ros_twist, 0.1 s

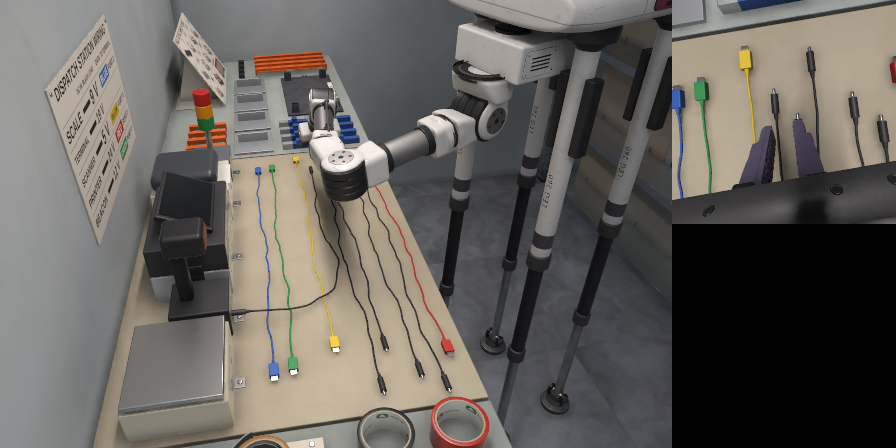R 447 -422 905, -11 -42 -90, -97 24 0, 20. Base. Camera 1072 865 1649, -38 -72 -57, -88 48 -2

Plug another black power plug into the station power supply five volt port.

twist: {linear: {x: 0.026, y: -0.149, z: -0.028}, angular: {x: -0.05, y: 0.02, z: -0.28}}
gripper: {position: 0.020}
cmd_vel: {linear: {x: 0.000, y: 0.000}, angular: {z: 0.00}}
